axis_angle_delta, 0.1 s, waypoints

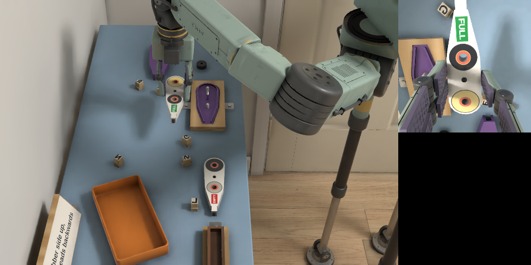R 621 -120 94, 0 0 -100, 94 -33 0, 41. Camera 858 862 914, -21 -70 -69, -96 28 0

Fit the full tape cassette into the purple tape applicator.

position: -4.4 -1.5 -0.2; rotation: -0.05 0.39 -0.92 0.9; gripper: 3.3
